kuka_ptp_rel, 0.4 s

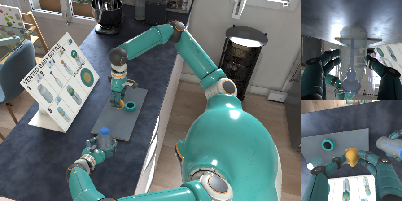R joints 138 59 -95 97 119 -86 -27, 478 -106 155, 1 0 -100, 0 100 0, 27, tips 0 -22 145, 12 21 146, -12 23 146. L joints -61 146 63 97 22 42 -28, 478 54 66, 0 -94 -34, 100 0 1, 55, tips 0 39 145, 12 -34 146, -12 -33 147. Torso joints 426. Base. Camera 106 693 995, 20 -70 -69, -95 -32 4

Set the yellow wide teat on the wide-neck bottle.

R: PTP_REL {A1 3.04, A2 -13.75, A3 2.08, A4 -11.70, A5 3.41, A6 -2.35, A7 3.77}
R: GRIP(12.5)
R: SET_thumb({thumb_x 0.0, thumb_y 1.2, thumb_z 0.0})
L: PTP_REL {A1 -0.15, A2 0.08, A3 0.01, A4 -0.09, A5 0.03, A6 0.04, A7 -0.07}
L: GRIP(40.3)
